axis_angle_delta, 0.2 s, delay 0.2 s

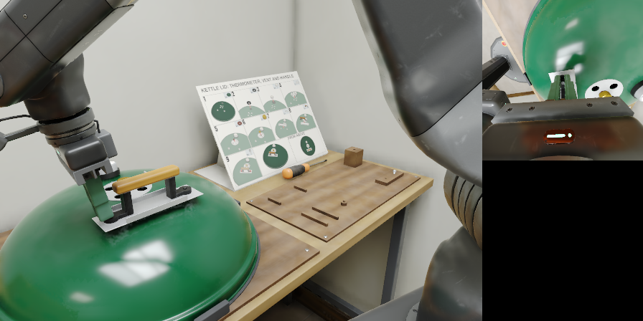R 434 349 156, 2 -16 -99, 98 19 -1, 7. Camera -78 359 410, 84 -40 -36, -44 -90 -2

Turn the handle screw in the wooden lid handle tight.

position: 0.6 -0.1 0.0; rotation: 0.00 -0.01 -1.00 37.7; gripper: 2.2
